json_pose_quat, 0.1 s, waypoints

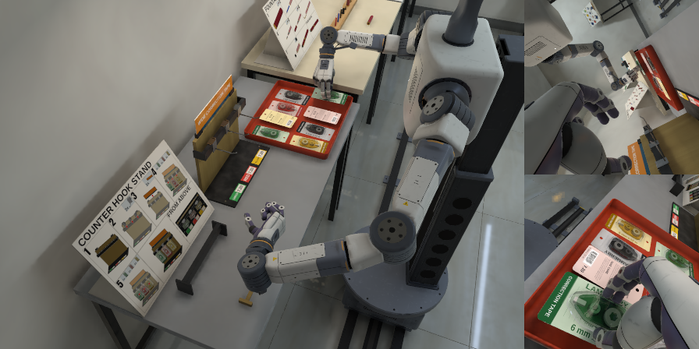R 375 -398 69, -17 2 -99, 17 99 -1, 38, tips 15 18 124, 23 71 126, 6 71 125, -10 42 56, -22 41 51. L 507 396 217, 61 -77 -18, 78 62 0, 49, tips 15 -15 124, 24 -79 125, 6 -80 125, -10 -40 66, -22 -39 60. Base. Camera 343 1162 1182, 14 -68 -72, -98 -19 0
{"right": {"position": [0.375, -0.398, 0.069], "rotation": [0.085, -0.084, -0.993, -0.004], "gripper": 0.038, "thumb": [0.015, 0.018, 0.124], "index": [0.023, 0.071, 0.126], "middle": [0.006, 0.071, 0.125], "ring": [-0.010, 0.042, 0.056], "little": [-0.022, 0.041, 0.051]}, "left": {"position": [0.507, 0.396, 0.217], "rotation": [0.578, 0.334, 0.691, -0.279], "gripper": 0.049, "thumb": [0.015, -0.015, 0.124], "index": [0.024, -0.079, 0.125], "middle": [0.006, -0.080, 0.125], "ring": [-0.010, -0.040, 0.066], "little": [-0.022, -0.039, 0.060]}, "base": [0.000, 0.000, 0.000]}

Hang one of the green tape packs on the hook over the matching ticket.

{"right": {"rotation": [0.086, -0.084, -0.993, -0.004], "gripper": 0.023, "thumb": [0.017, 0.045, 0.117], "index": [0.022, 0.057, 0.122], "middle": [0.006, 0.059, 0.121], "ring": [-0.010, 0.043, 0.055], "little": [-0.021, 0.040, 0.052]}, "left": {"position": [0.507, 0.396, 0.218], "rotation": [0.579, 0.331, 0.692, -0.278], "gripper": 0.050, "ring": [-0.010, -0.041, 0.065], "little": [-0.021, -0.039, 0.060]}, "base": [0.000, 0.000, -0.001]}
